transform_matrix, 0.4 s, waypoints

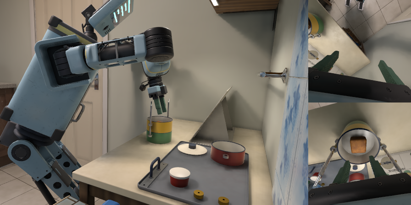R 454 -135 149, 24 -18 -95, 59 81 -1, 52. L 478 192 296, 0 0 -100, 0 100 0, 110. Base. Camera 192 -1082 346, 23 96 -16, 97 -22 4
right matrix: -0.774 0.585 0.240 0.454 0.556 0.811 -0.185 -0.135 -0.303 -0.009 -0.953 0.149; gripper: 0.052
left matrix: -1.000 -0.001 0.001 0.478 -0.001 1.000 -0.001 0.192 -0.001 -0.001 -1.000 0.296; gripper: 0.110
base: 0.000 0.000 0.000

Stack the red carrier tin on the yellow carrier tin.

right matrix: -0.969 0.140 0.203 0.495 0.135 0.990 -0.039 -0.187 -0.206 -0.010 -0.978 0.154; gripper: 0.048
left matrix: -1.000 0.000 0.001 0.478 0.000 1.000 0.000 0.191 -0.001 0.000 -1.000 0.295
